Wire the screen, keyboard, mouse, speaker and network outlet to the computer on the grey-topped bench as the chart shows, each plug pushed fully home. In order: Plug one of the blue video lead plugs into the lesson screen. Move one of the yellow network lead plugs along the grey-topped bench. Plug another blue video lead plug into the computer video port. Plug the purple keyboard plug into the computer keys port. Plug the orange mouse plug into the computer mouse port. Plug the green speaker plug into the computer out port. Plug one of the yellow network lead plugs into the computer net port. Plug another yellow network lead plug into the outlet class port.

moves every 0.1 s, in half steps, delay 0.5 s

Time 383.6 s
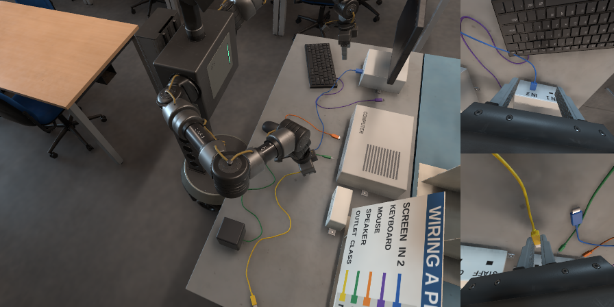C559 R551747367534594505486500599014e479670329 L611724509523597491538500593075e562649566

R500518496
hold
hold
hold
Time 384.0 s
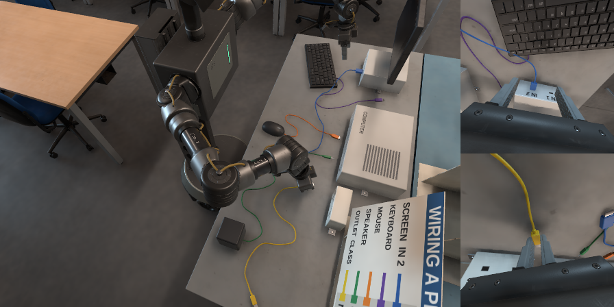C559 R549753357534594503489500599014e474674326 L611724509523597491538500593075e562649566

hold
R494478499
R486454498500500500512e486468496
R484424497499502502500e486450498
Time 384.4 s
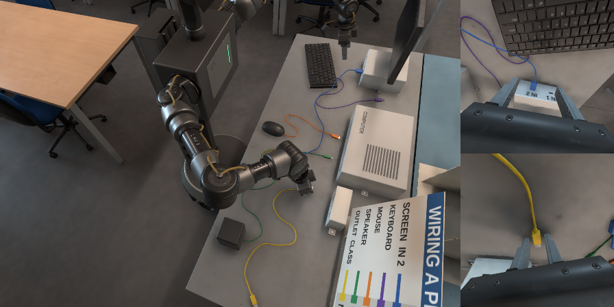C559 R549755356534594504489500599029e474675325 L611724509523597491538500593075e562649566

R486406498499500508540e495438507
R497396501499500513534e511424520
R508402501498500514500e520404535
R514420502498500510500e519412536
R514444502e514442528
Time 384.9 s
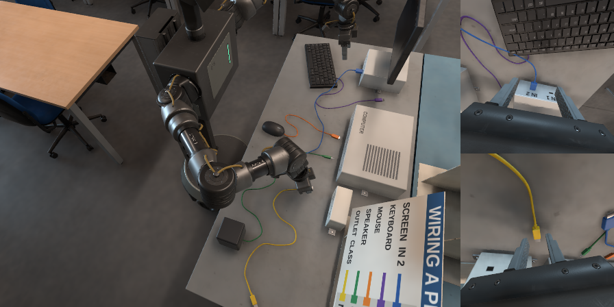C559 R547747356534594504489500599041e472670325 L611724509523597491538500593075e562649566

R508472501499500502500
R503490499
hold
hold
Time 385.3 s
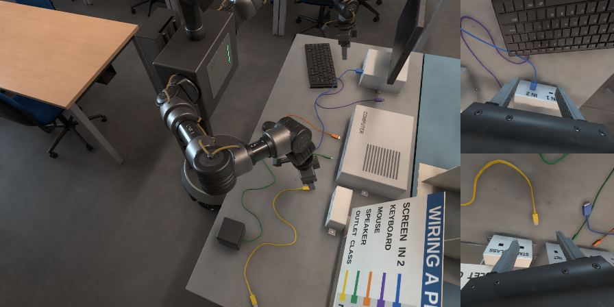C559 R548727356527596503489500599075e474653330 L611724509523597491538500593075e562649566

hold
B497500494
B490500480
R496500498 L497498497 B481501462
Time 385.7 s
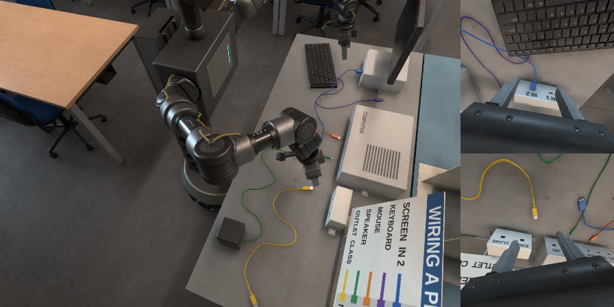C559 R549724356526597503489500599075e475649332 L611724509523597491538500593075e562649566

R491498496 B474501450
B474501451
B479501461
B490500480
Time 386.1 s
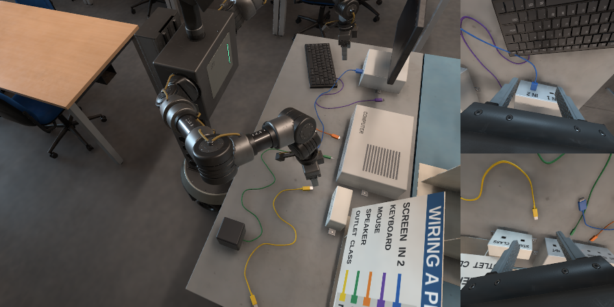C559 R546724354526597502491500600075e470649332 L611725506522597490540500592075e563649564

hold
R512504503501500503500 L510508502
hold
hold
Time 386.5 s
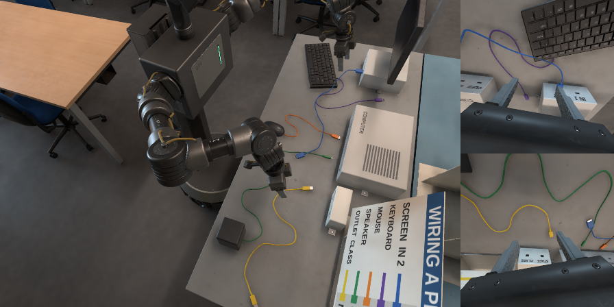C559 R516723345526596498505500600075e440650333 L602723486521597487552500585075e564649550

hold
hold
L504502502
hold
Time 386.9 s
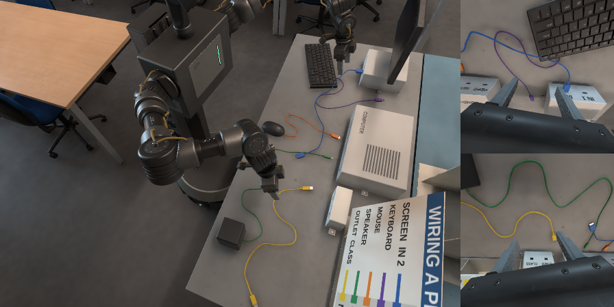C559 R517724345525597499506500600075e440650333 L603725486520597487552500585075e564649550

hold
R498498499
L495500491500502500500
R500500500 L488504473500508500500
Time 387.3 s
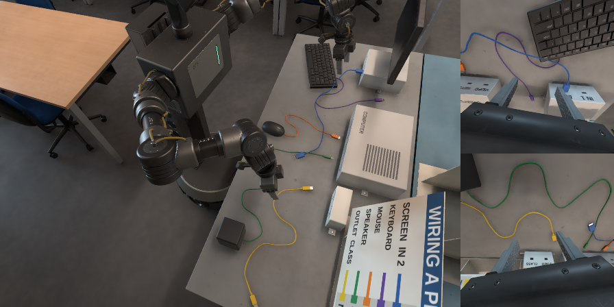C559 R516724345526597499506500600075e439650333 L603724486521597487552500585075e564649550

L476508449500518500500
L463510423499534497500
L452510403499550497497
L448510393498564499500e507496438
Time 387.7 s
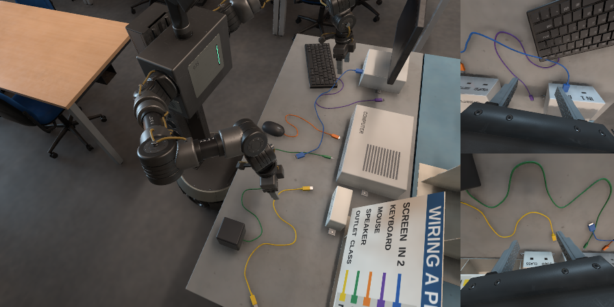C559 R516724345526597499506500600075e440650333 L602724486521597487553500585075e564649550

L448514393496574498500e505498437
L448514397496582498494e504502439
L449512404496584498486e504506439
L452510408496584500500e501504435
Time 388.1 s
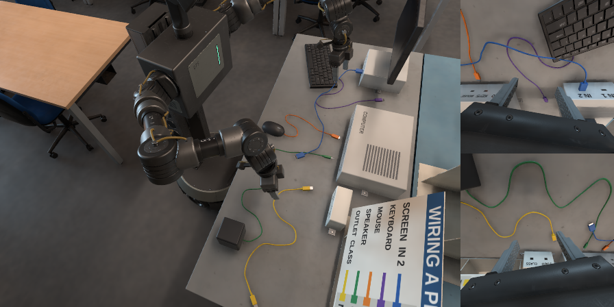C559 R516724345526597499506500600075e439650333 L596726471518597482570500571075e566649541

L453510411494582499493e498504429
L451510412496584500500e493504421
L451510412496584500493e486502409
L451510412495584502500e479500397
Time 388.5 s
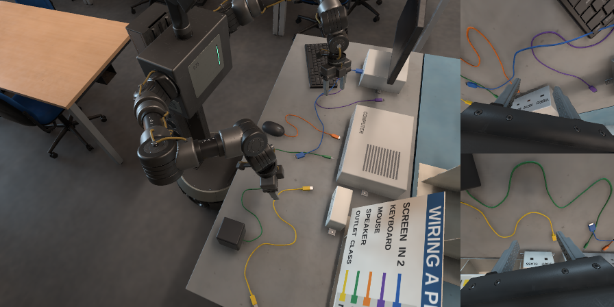C559 R516724345526597499506500600075e439649333 L585729450507596474597500523058e567649527

L451512412497582503497
L447512406497582503500
L446514403497576503500
L444520402497568501500
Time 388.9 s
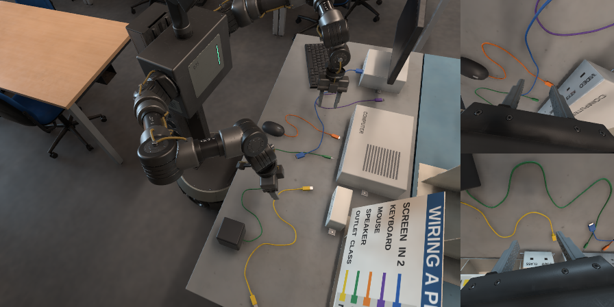C559 R516724345525597499506500600075e439650333 L575731432489595472593500464044e565650511

L447524410497556501500
L453528426497538501500
L464526446498522499500
L478524471
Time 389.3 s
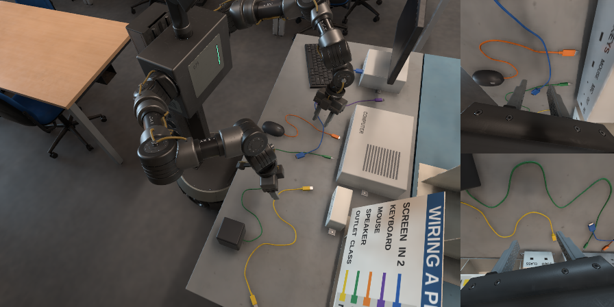C559 R516724345525597499506500600075e440649333 L564734413473594481559501419041e556651485

L486522487
L491520496
L492516499
L496508498500500500500
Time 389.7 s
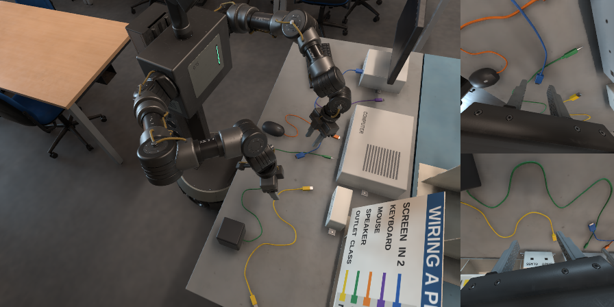C559 R516724345526597499506500600075e439649333 L554739397468594489533500405041e543658464

hold
hold
hold
hold
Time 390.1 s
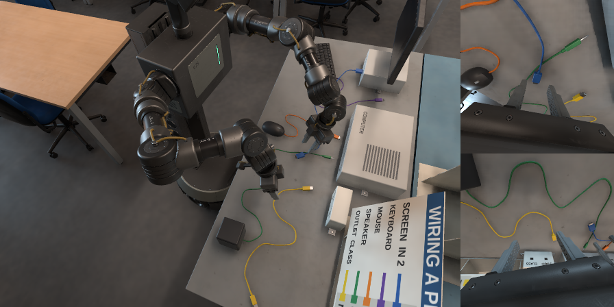C559 R516724345526597499506500600075e440649333 L552743396468594489532500405041e542661462

hold
hold
L501500503
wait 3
L492518499500500500492
L483536495499502502489
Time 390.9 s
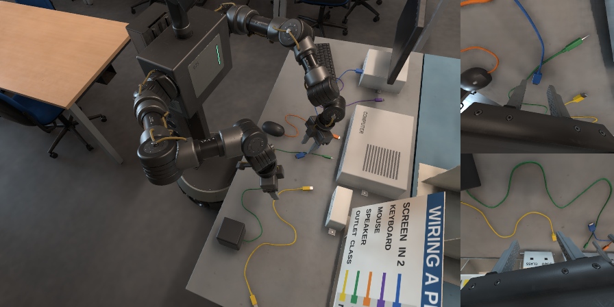C559 R516724345526597499506500600075e439649333 L552743395468594489532500405041e542661462

L476546494
L479542493
L483534495
L489524495
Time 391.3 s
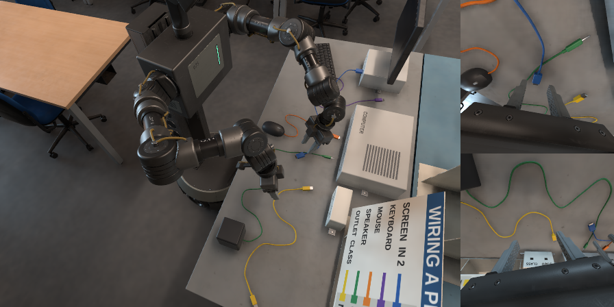C559 R516724345526597499506500600075e439649333 L552743396468594489532500405041e542662462

L494512498
hold
hold
L500500500500500500470
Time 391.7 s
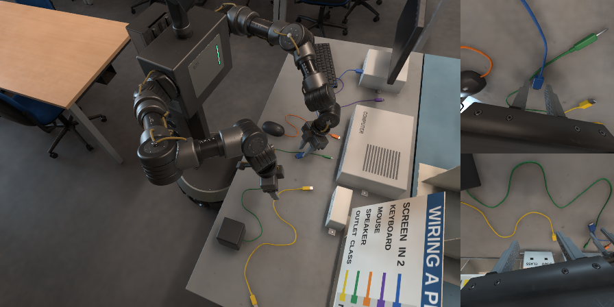C559 R516724345526597499506500600075e439649333 L548752394467594489531500405030e542667461

hold
hold
hold
hold
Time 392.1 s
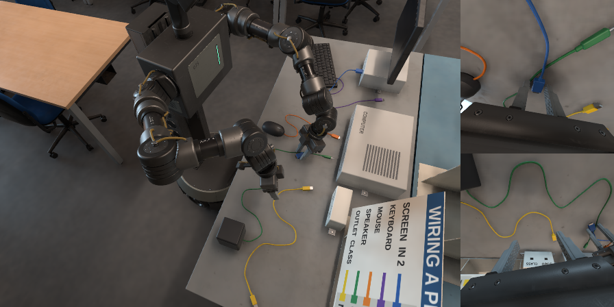C559 R516724345526597499506500600075e439649333 L547754394467594489531500405030e542668460

hold
L508480506
L520462515
L539452541
L555458565500498500500
L566470580500486500500
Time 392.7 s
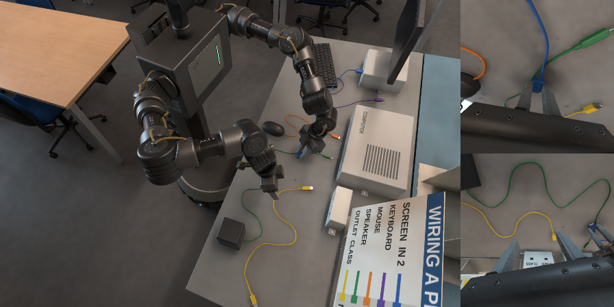C559 R516724345526597499506500600075e439649333 L547754394467594489531500405020e542668460

L564482579502470501500e557470590
L555490565502446501500
L543492547500428500500
L535496535500420500500
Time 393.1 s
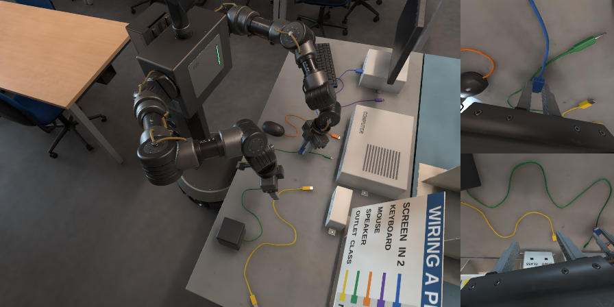C559 R516724345526597499506500600075e439649333 L554746401468594489531500405020e547661467

L532498531500418500500
L531498529500418500500e530514572
L530496526500416500500e523508564
L529498528500416500500e516504550
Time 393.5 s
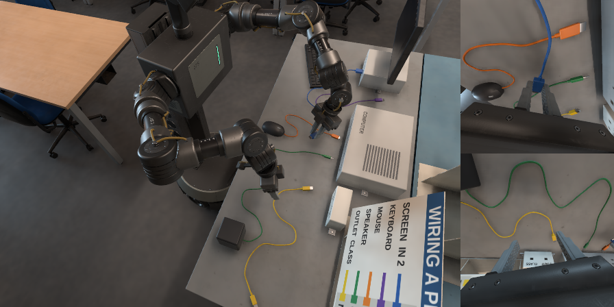C559 R516724345526597499506500600075e439650333 L564744413472594481556500417020e559658487

L529500528500416500500
L531498529500416500500
L531498529500416500500
L532500531500416500500e501502503
